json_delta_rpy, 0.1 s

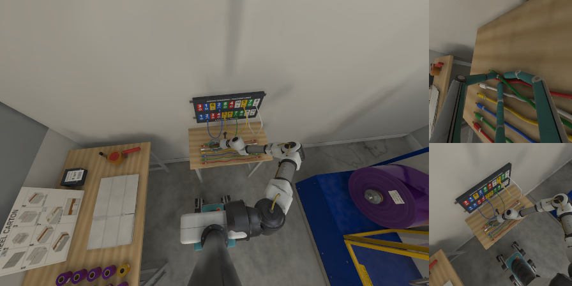R 586 -23 16, 34 65 -68, -32 -60 -73, 20, tips 0 -17 199, 14 8 199, -14 8 199. Base. Camera 45 -14 1136, 44 -4 -90, -9 -100 0

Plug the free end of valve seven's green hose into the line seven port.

{"arm": {"grip": 0.00, "thumb": {"thumb_x": 0.0, "thumb_y": 7.9, "thumb_z": 0.0}, "index": {"index_x": -25.3, "index_y": -15.2, "index_z": -11.3}, "middle": {"middle_x": 25.2, "middle_y": -15.1, "middle_z": -11.5}}}
